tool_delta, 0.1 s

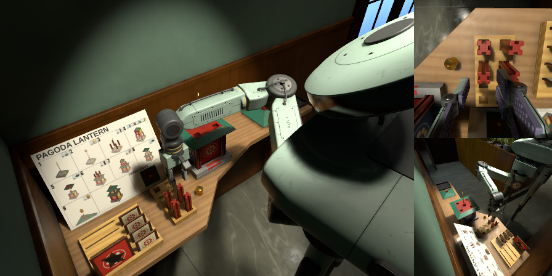R -128 747 645, 1 100 0, -80 0 -59, 39. Base. Camera 889, -2 66 75, 100 4 0

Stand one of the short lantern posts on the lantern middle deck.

R500500511500500500500 B500500500
